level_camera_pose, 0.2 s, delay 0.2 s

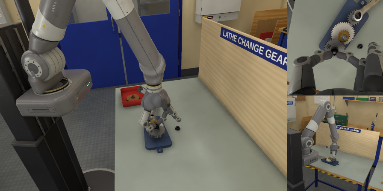R 10 534 642, 0 100 0, 80 0 59, 9, tips 0 -19 158, 30 108 170, 0 14 160, -30 101 174. Base. Camera 619, -4 51 86, 100 9 0
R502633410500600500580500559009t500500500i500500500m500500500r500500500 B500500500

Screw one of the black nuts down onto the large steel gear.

R503634410500600500595500469000t500505498m500491495r500506496
